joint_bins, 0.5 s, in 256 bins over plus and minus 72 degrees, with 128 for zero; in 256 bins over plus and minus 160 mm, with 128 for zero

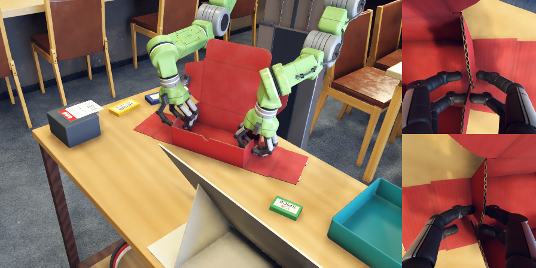R joints -3 1 39 54 146 126 49, 494 -130 25, -13 18 -98, 0 98 18, 0, tips 19 4 133, 18 19 135, -18 28 131, -18 -28 130. L joints -5 1 31 66 146 127 55, 481 117 20, -10 -18 -98, -8 98 -17, 23, tips 18 20 138, 18 -20 132, -18 -8 123, -18 8 123. Torso joints 752. Base. Camera 1336 441 672, -72 -42 -56, -53 85 4

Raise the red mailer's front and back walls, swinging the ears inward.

128 128 128 128 128 128 128 0 128 128 128 128 128 128 128 128 128 128 128 128 128 128 128 128 128 128 128 0 128 114 126 128 136 126 128 128 128 128 128 128 128 128 128 128
